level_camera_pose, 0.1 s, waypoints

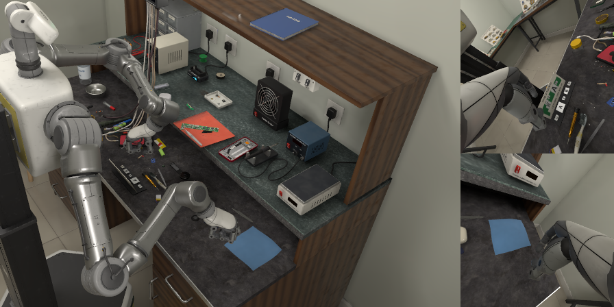R 80 1208 1024, 0 100 0, 100 0 -9, 8, tips 17 33 122, 19 68 124, 7 47 80, -11 44 71. L -249 1178 1395, 2 100 -6, 100 -2 4, 16, tips 16 -28 122, 17 -73 123, 7 -47 80, -11 -44 72. Base. Camera 1341, 5 63 77, 100 -9 0
R520802506500600500600500491008t500500500i500500500m500500500r500500500 L438794599502600494600498504016t500500500i500500500m500500500r500500500 B500500500

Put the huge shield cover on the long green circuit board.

R520802506500600500600500492008t500499500 L436798598498600492596500473016i499501500r500499500
